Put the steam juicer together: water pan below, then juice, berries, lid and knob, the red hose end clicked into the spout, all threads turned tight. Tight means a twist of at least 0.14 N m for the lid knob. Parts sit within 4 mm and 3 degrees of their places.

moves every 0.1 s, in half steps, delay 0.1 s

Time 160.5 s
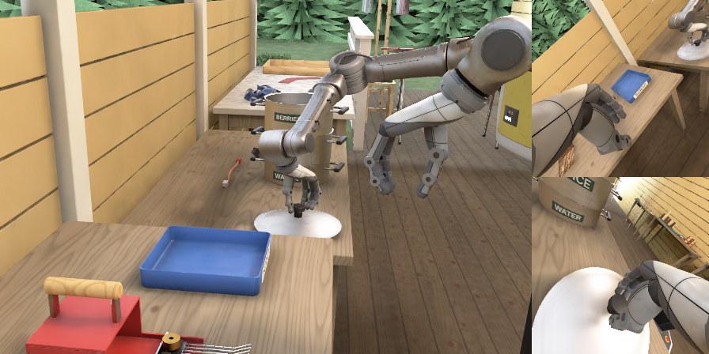C519 R526650625499600502578499562037t514524634i525576636m506577635r489577631e562559658 L554570443500600500590500456032t515473634i525425635m506425636r489425631e661530413

R502500502498540500500t501504500i500498500m500495500r500495500
R502500502498556502500t501508498i499495499m500498499r500495500
R502500502500574502500t502524493i498487496m500494497r500496500e504506508
R502502502500590500500t504538486i497479493m500490496
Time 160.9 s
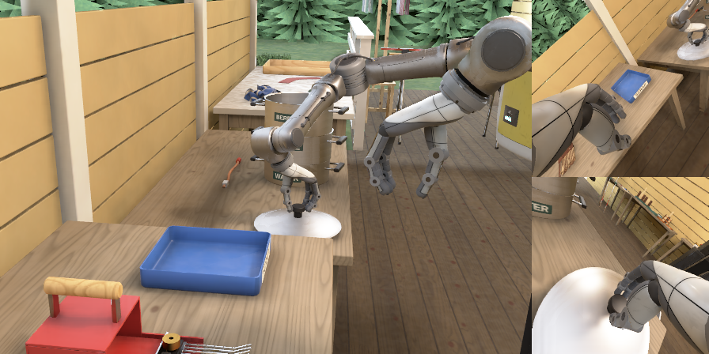C519 R526651625499600502596500526032t515526634i525574635m506575635r489571631e563560660 L554570443500600500590500456032t515473634i525425635m506425636r489425631e661530413

R502502502498600502500t504540484i497477492m500489496
R502504504498604502500t504539484i497476492m500487496r500499500e527504549
R502504504498606502500t504539484
R502504504498604502500t504539484e537494566
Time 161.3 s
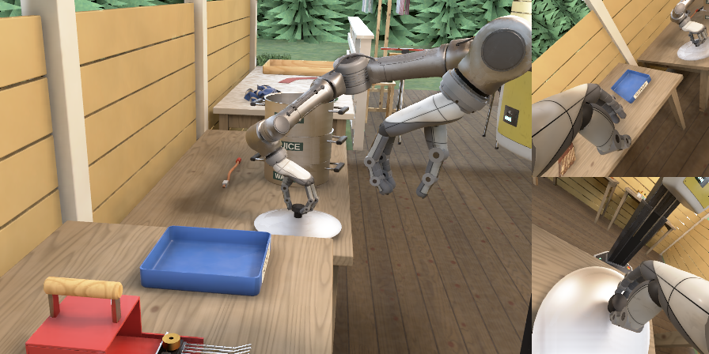C519 R526651625500600502589501454030t515528634i525574635m506575635r489569631e568560670 L554570443500600500590500456032t515473634i525425635m506425636r489425631e661530413

R502504504498604502500t504539484
R502504504498606504500t504539484e550482576
R500504504498608504500t504539484
R500504504498606504500t504539484e553466565
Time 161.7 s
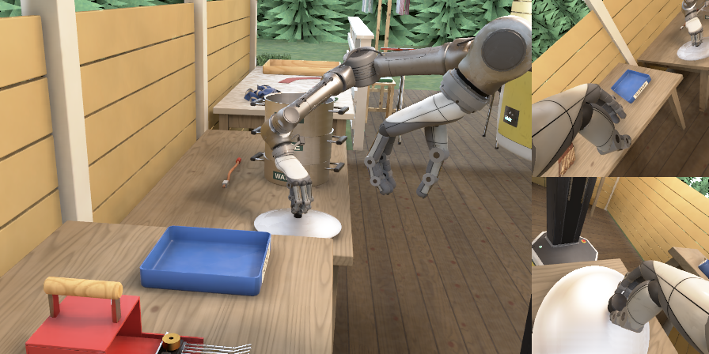C519 R526651625500600502532502405030t515528634i525574635m506575635r489569631e578556686 L554570443500600500590500456032t515473634i525425635m506425636r489425631e661530413

R500504504498600504500t504539484
R502504504498576504500t504539484e519458525
R504504502500552502500t503539484
R502504504500540502500t503539484
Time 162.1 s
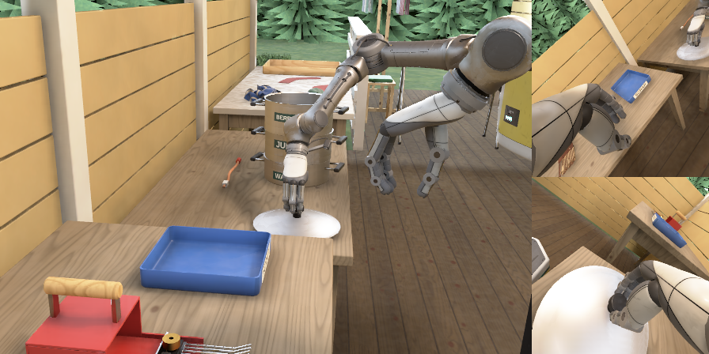C519 R526651625500600502475502403030t515528634i525574635m506575635r489569631e584547693 L554570443500600500590500456032t515473634i525425635m506425636r489425631e661530412

R502504504500538502500t503539484e500482502
R506504502500536502500t503539484e521516517 Le496504500
R508504498500542502500t503539484
R508506500500552502500t503539484
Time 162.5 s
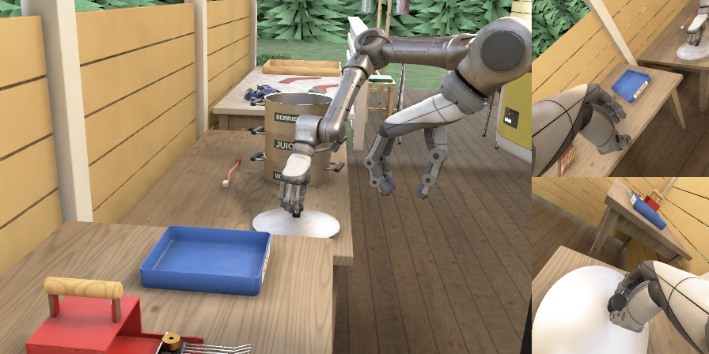C519 R526651625501600502448502414030t515528634i524574635m506575635r489569631e588549697 L554570443500600500590500456032t515473634i525425635m506425636r489425631e661530413

R506504502500562502500t503539484i498476492
R506504502500570502500t503539484
R504504500500586504500t503539484
R504504502500600504500t503539484
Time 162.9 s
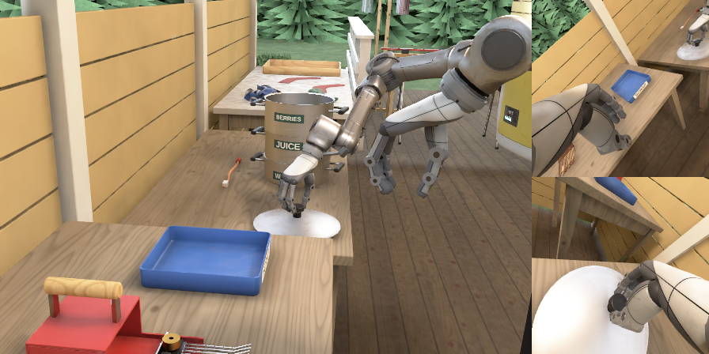C519 R526651625501600501413501451030t515528634i526574635m507575635r489569631e600569702 L554570443500600500590500456032t515473634i525425635m506425636r489425631e661530412

R502504502500606504500t503539484e508596466
R502504502502602502500t503538484
R502504500502586502500t503539484
R504504500502564502500t503539484
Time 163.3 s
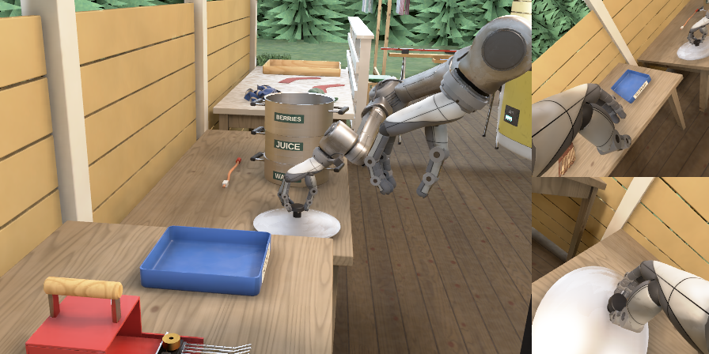C519 R526651625500600500402500520030t515528634i526574635m507575635r489569631e600586694 L554570443500600500590500456032t515473634i525425635m506425636r489425631e661530413

R504502500502534500500t503538484
Rt503538484
Rt503538484m499486495
Rt503538484
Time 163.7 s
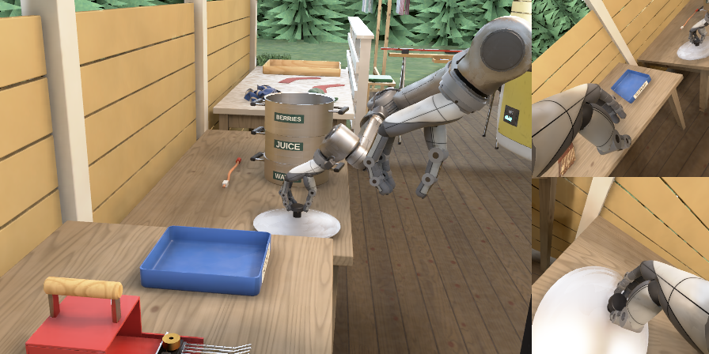C519 R526651625500600501406499535030t515528634i526574635m506575635r489569631e599590690 L554570443500600500590500456032t515473634i525425635m506425636r489425631e661530413

R504494502502498500500t503538484
R504474502t503538484
R502450500500490500500t502538484e491466514
R500428500500472500500t502538484e494442530
R502420502500456500500t502538484e502428542
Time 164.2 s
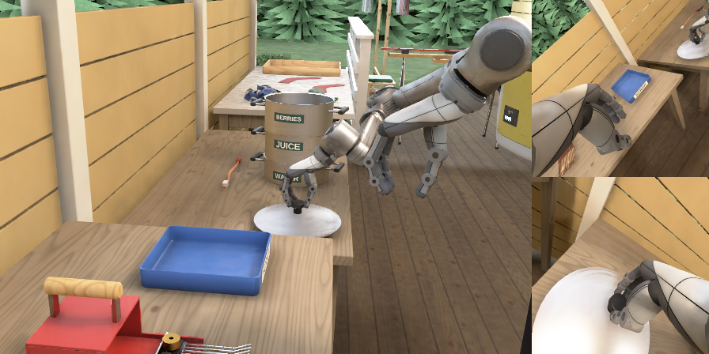C519 R526645625500600501405499530030t515528634i526574635m506575635r489569631e598584694 L554570443500600500590500456032t515473634i525425635m506425636r489425631e661530413

R502420502500446500500t502538484e508422544
R502422502500442500500t502538484e510414542
R500422502500440500500t502538484e512408539
R502424500498440500500t502538484e512410531
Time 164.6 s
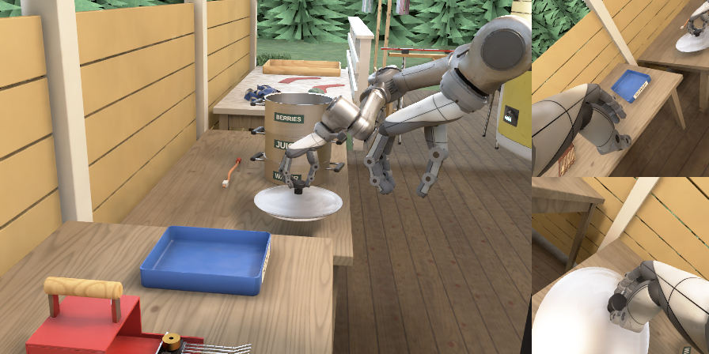C519 R526629625500600502400500492030t515528634i526574635m506575635r489569631e601566703 L554570443500600500590500456032t515473634i525425635m506425636r489425631e661530413

R502424500498440500500t502538484
R502424502498440500500t502538484
R502424502498440500500t502538484
R500424500498440500500t502538484
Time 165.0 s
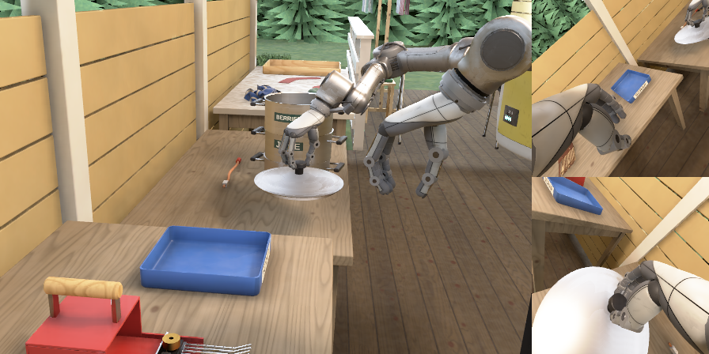C519 R527614625499600501413500450030t515528634i526574635m506575635r489569631e603548708 L554570443500600500590500456032t515473634i525425635m506425636r489425631e661530412

R500424502500440500500t502538484
R500424502500442500500t502538484
R500422500500440500500t502538484
R500422500500440500500t502538484
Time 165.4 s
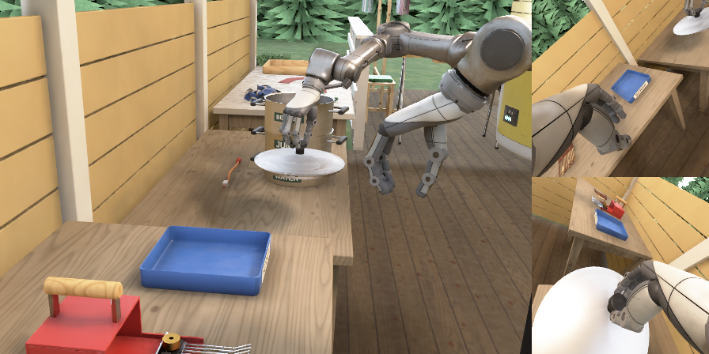C519 R526599626499600501442500419030t515528634i526574635m506575635r489569631e603535707 L554570443500600500590500456032t515473634i525425635m506425636r489425631e661530412

R502422500500440498500t502538484
R502424498498440498500t501538484
R502424498498440500500t501538484
R502428500500442500500t501538484
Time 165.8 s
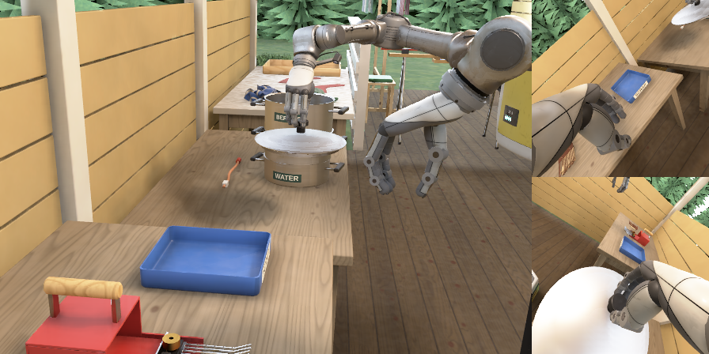C519 R526584625499600500481500402030t515528634i526574635m506575635r489569631e597532703 L554570443500600500590500456032t515473634i525425635m506425636r489425631e661530413

R502434500500448500500t501538485
R502444498500456498500t501538485
R502456500500466498500t501538484
R502470500500476500500t501538484
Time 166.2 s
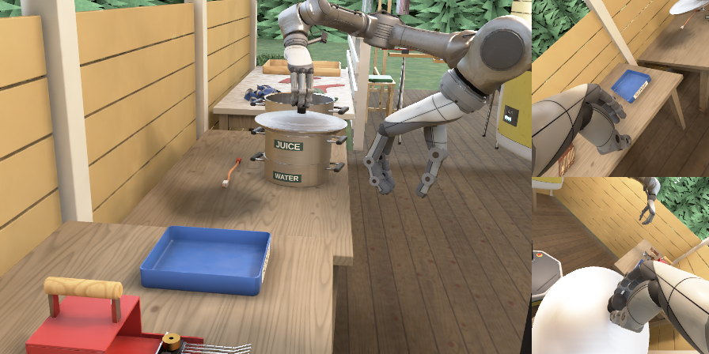C519 R526572625499600499516499401030t515528634i526574635m506575635r489569631e590532698 L554570443500600500590500456032t515473634i525425635m506425636r489425631e661530412

R502484500500488500500t501538484
Rt501538485
Rt501538485
Rt501538485i497475491
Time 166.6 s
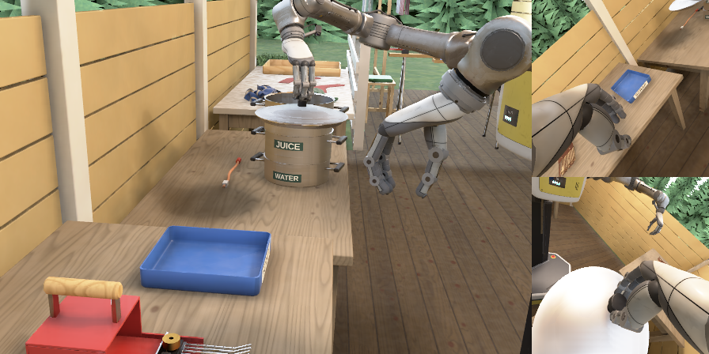C519 R526569625500600499524499403030t515528634i526574635m506575635r489569631e589532697 L554570443500600500590500456032t515473634i525425635m506425636r489425631e661530413

Rt501538484 B501499498
Rt501538484 B503493489
Rt501538485m500486495 B506484475
Rt501538485 B509474460
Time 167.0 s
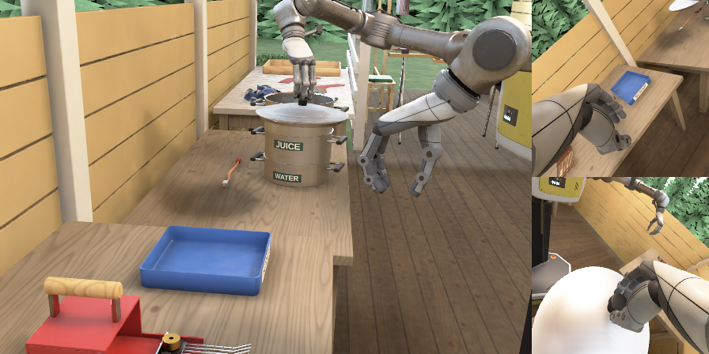C519 R527569632499600500520500402030t515528634i526574635m506575635r489569631e591532703 L548570449500600500588500453032t515473634i525425635m506425636r489425631e654530416

Rt501538485 B512466447
Rt501538485 B514460436
Rt501538485 B515456430
Rt501538485 B516453426
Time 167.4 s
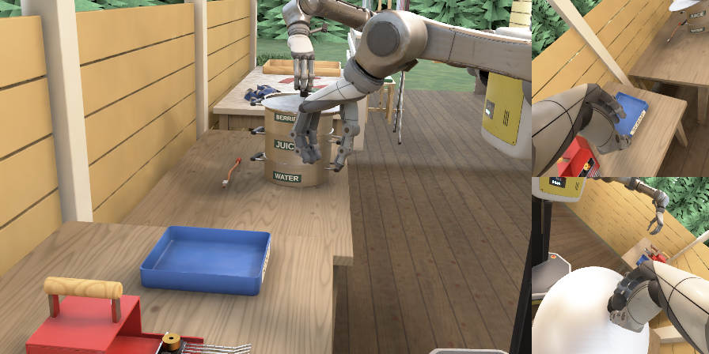C519 R533570675500600499502499400030t515528634i526574635m506575635r489569631e609532732 L521570492500600500578500438032t515473634i525425635m506425636r489425631e620530439

Rt501538485 B516453426
Rt500538485 B515455430
Rt500538485 B513459436
Rt500538485 B511465445
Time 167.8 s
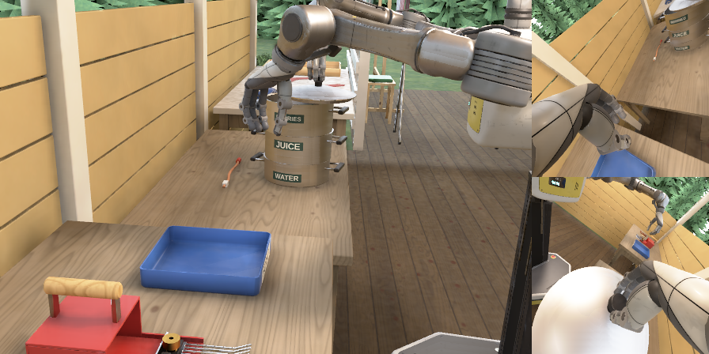C519 R549570722499600499482499402030t515528634i526574635m506575635r489569631e636532761 L501570544500600499564499423032t515473634i525425635m506425636r489425631e587530472

Rt500538485 B509473457
Rt500538485 B507483472
Rt500538485 B503493487
Rt500538485
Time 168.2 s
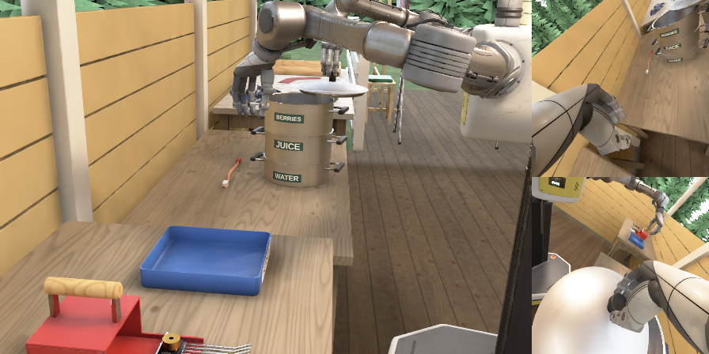C519 R560570741499600499473499404030t515528634i526574635m506575635r489569631e649532772 L495569569500600499557499418032t515473634i525425635m506425636r489425631e574530489

Rt500537485
Rt500537485
Rt500537485
Rt500537485
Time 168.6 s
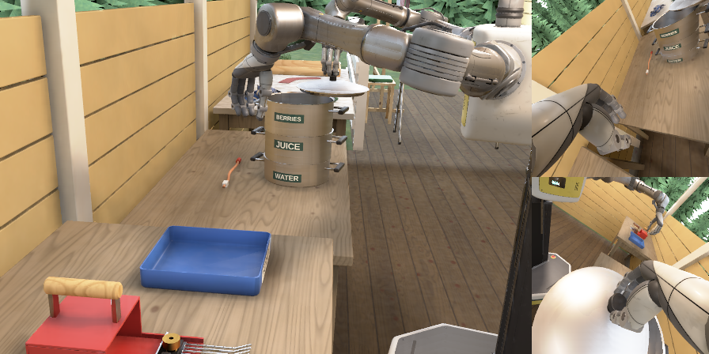C519 R560569739499600500473499404030t515528634i526574635m506575635r489569631e649532772 L495570567500600500557500418032t515473634i525425635m506425636r489425631e574530488

Rt500537485
Rt500537485
Rt500537485
Rt500537485
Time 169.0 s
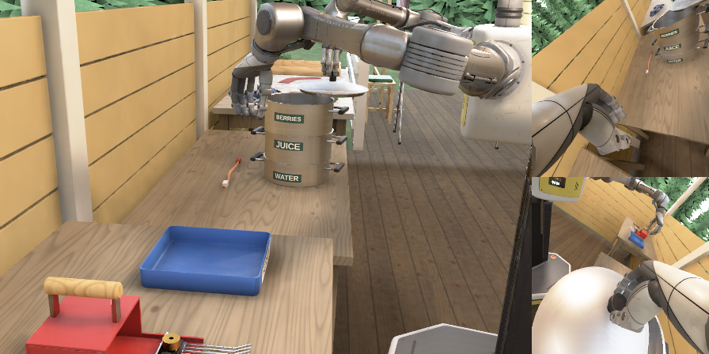C519 R560569740499600499473499404030t515528634i526574635m506575635r489569631e649532772 L495570568500600500557500418032t515473634i525425635m506425636r489425631e574530488

Rt500537485
Rt500537485
R492496500t500537485
R474496503t500537485
R450494507t500537485
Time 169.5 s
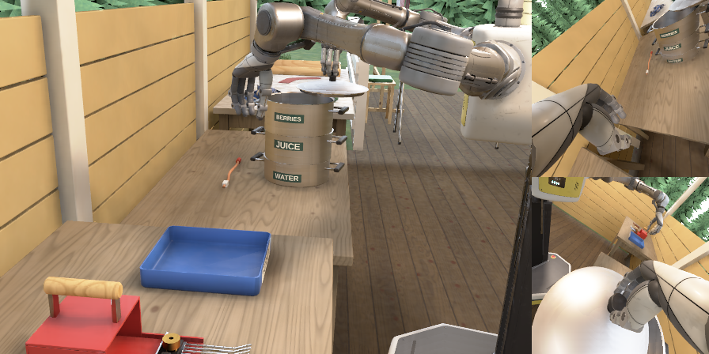C519 R558569740499600499473499404030t515528634i526574635m506575635r489569631e646533772 L495570568500600500557500418032t515473634i525425635m506425636r489425631e574530488

R432494510t500537485
R424494510500502498500t500537485
R422494510t500537485
R428496510t500537485
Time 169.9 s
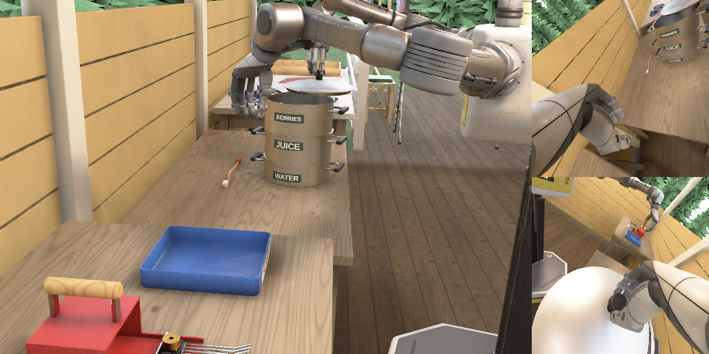C519 R544569742501600499472499404030t515528634i526574635m506575635r489569631e630535767 L495570568500600500557500418032t515473634i525425635m506425636r489425631e574530488

R440500507500500502500t500537485e430500468
R458506504t500537485e451498475
R478516503t500537485
R494518502t500537485
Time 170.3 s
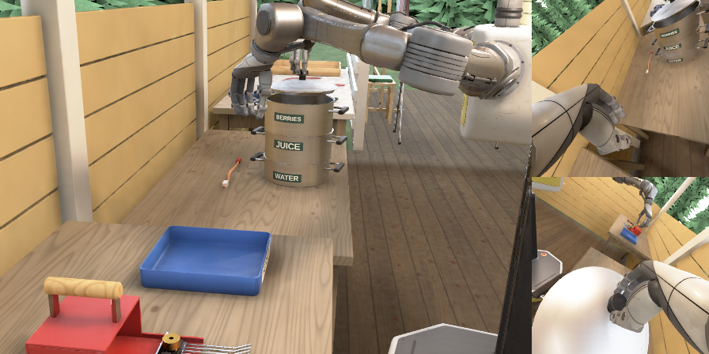C519 R532570743501600498473498404030t515528634i526574635m506575635r489569631e620535762 L495570567500600500557500418032t515473634i525425635m506425636r489425631e574530488

Rt500537485
Rt500537485
R504496500t500537485
Rt500537485
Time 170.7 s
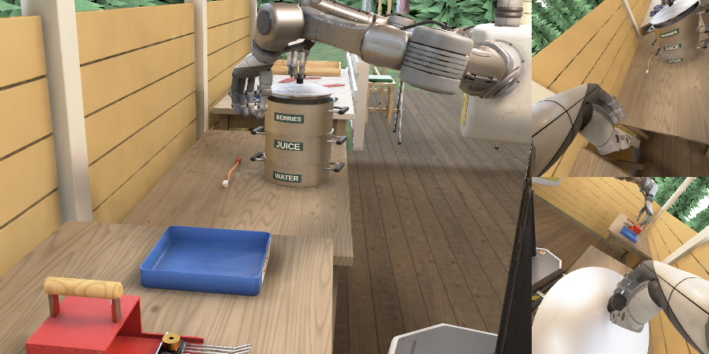C519 R531572744500600498473499404030t515528634i526574635m506575635r489569631e620536762 L495570568500600500557500418032t515473634i525425635m506425636r489425631e574530488

R504500500t500537485
R504506500t500537485
R504512498t500537485
R504514498t500537485
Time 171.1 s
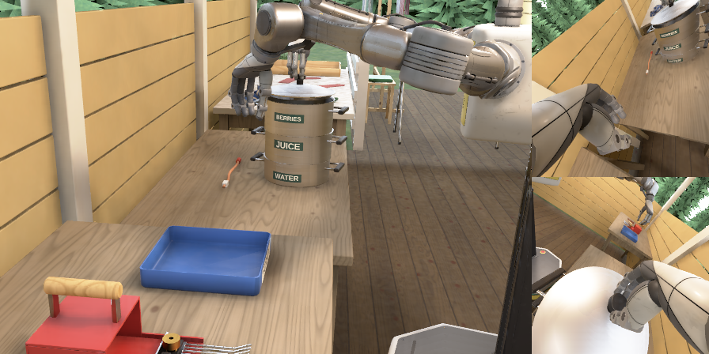C519 R531574743500600499473499404030t515528634i526574635m506575635r489569631e620537762 L495570567500600500557500418032t515473634i525425635m506425636r489425631e574530488

R504512500t500537485
R502512500t500537485
R502512500t500537485
R504510500t500537485
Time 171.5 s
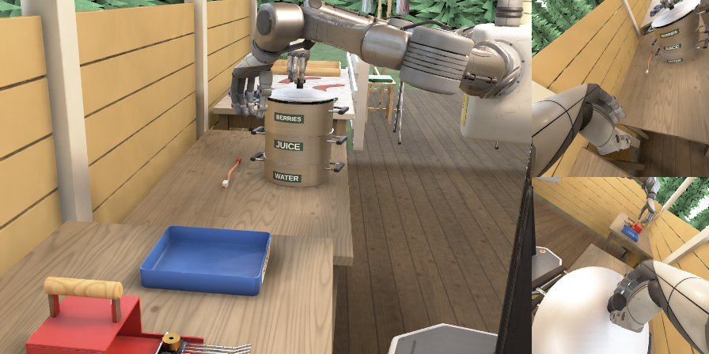C519 R531578743500600498473499404030t515528634i526574635m506575635r489569631e621539762 L495570568500600500557500418032t515473634i525425635m506425636r489425631e574530488

R504506500t500537485
R504504500t500537485
R502504500t500537485
R502502500t500537485
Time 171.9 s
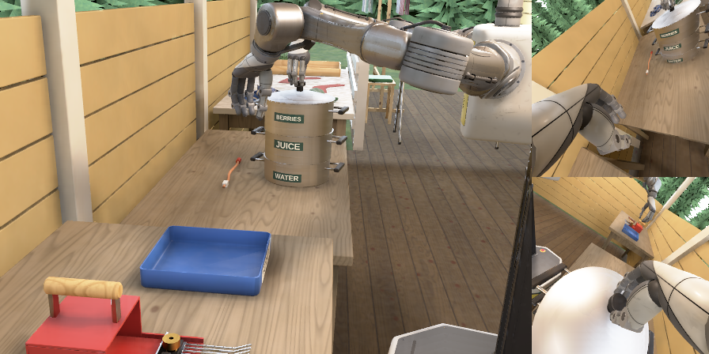C519 R531579743500600499473499404030t515528634i526574635m506575635r489569631e621540762 L495570567500600500557500418032t515473634i525425635m506425636r489425631e574530488

R504502500t499537485
Rt499537485
Rt499537485
Rt499537485
Rt499537485
R504502500500508498500t499537485
R504500498500520498500t499537485
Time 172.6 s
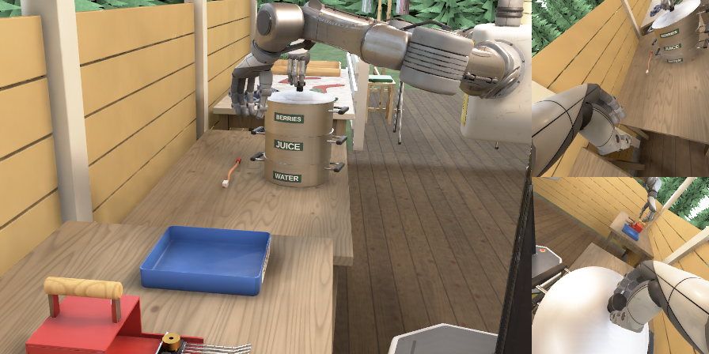C519 R531580743500600499472499404030t515528634i526574635m506575635r489569631e621540763 L495570567500600500557500418032t515473634i525425635m506425636r489425631e574530488

R504498498500542500500t499537485
R504500500500568500500t499537485e565490527
R504500500498584502500t499537485 Le492508504
R504498500498588502500t499537485
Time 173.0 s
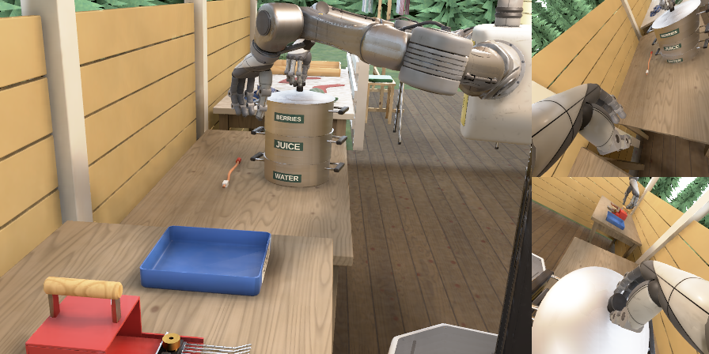C519 R531580743501600499439500421030t515528634i526574635m506575635r489569631e633537768 L495570567500600500557500418032t515473634i525425635m506425636r489425631e574531488

R504500500500590502500t499537485
R504500498500590502500t499537485e543492512
R502500498500590502500t499537485
R502500498498592502500t499537485
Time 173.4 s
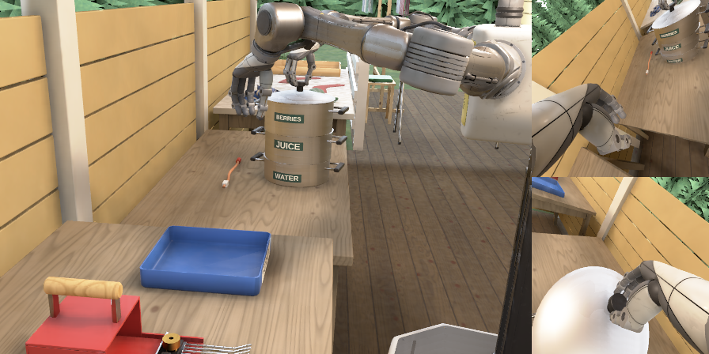C519 R532579743500600499404499473030t515528634i527574635m506575635r489569631e642534771 L495570567500600500557500418032t515473634i525425635m506425636r489425631e574530488

R502498498500582502500t499537485
R502498498500562502500t499537485m500486495
R500500500500542502500t499537485i495475491
R502504500500524500500t499537485
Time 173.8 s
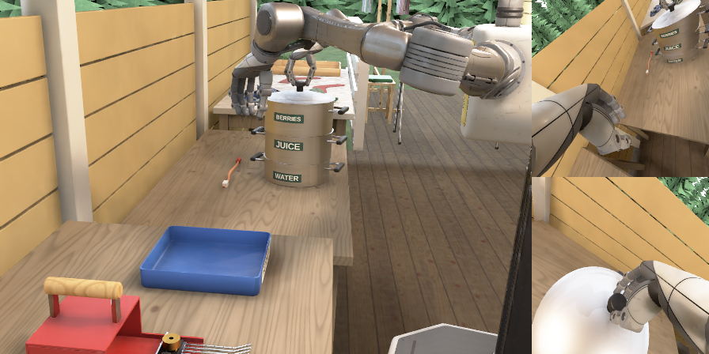C519 R531579743498600499403498524030t515528634i527574635m506575635r489569631e640535770 L495570568500600500557500418032t515473634i525425635m506425636r489425631e574530488

R504504500500518500500t499537485
R504506502500520500500t499537485
R502506502500526500500t499537485
R502506500500528500500t499537485
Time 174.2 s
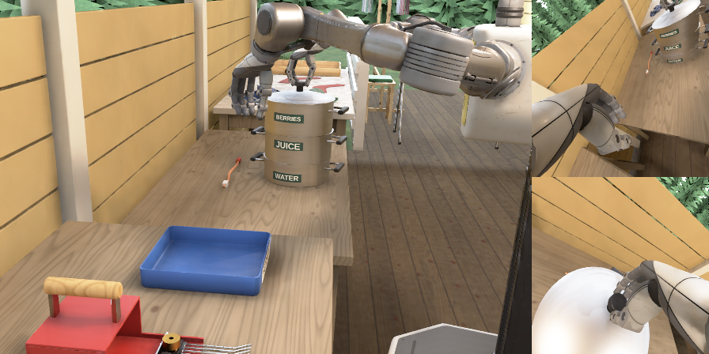C519 R531580743498600499407498538030t515528634i527574635m506575635r489569631e638536770 L495570567500600500557500418032t515473634i525425635m506425636r489425631e574530488

R500506500500528498500t499537485
R502506502500526498500t499537485
R502506502502520500500t499537485
Rt500537485
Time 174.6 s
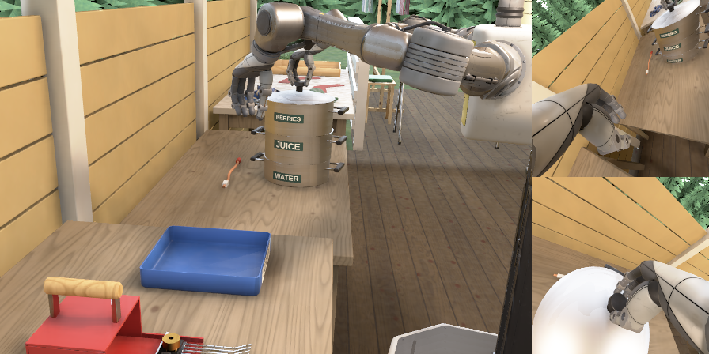C519 R531580743498600499416499554030t515528634i527574635m506575635r489569631e635537769 L495570567500600500557500418032t515473634i525425635m506425636r489425631e574530488

Rt500537485
Rt500537485
Rt500537485
R504504502t500537486
R502498500500500500500t500537486
R502496500t500537486
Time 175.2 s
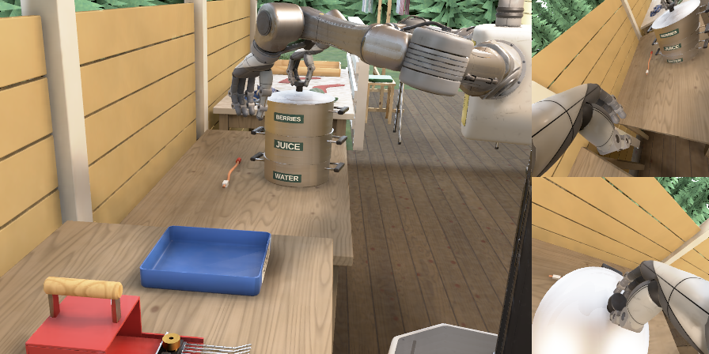C519 R531579742498600500417498555030t515528634i527574635m506575635r489569631e634537769 L495570567500600500557500418032t515473634i525425635m506425636r489425631e574530488

R504496502t500537485
Rt500537485
R506496502t500537485
Rt500537485
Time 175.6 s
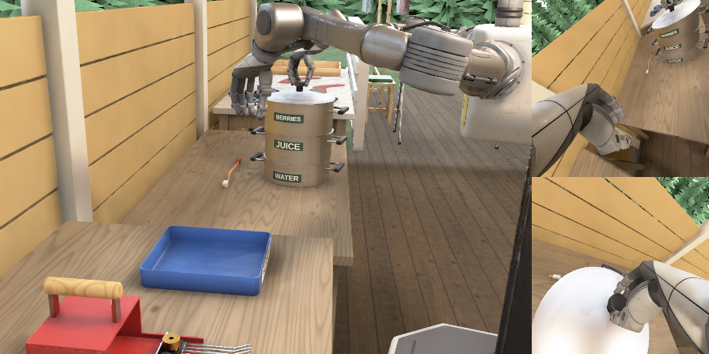C519 R531579743498600500417498555030t515528634i526574635m506575635r489569631e635537769 L495570567500600500557500418032t515473634i525425635m506425636r489425631e574530488

Rt500537485
Rt500537485
R502496500500500502500t500537485
Rt500537485
Rt500537485
Rt499536486i496476491m500487495
R502498500t499518495i498488497m501494498
R502498500500500500500t500499500i500500501m501500500
Ri500501500m500501500r500501500
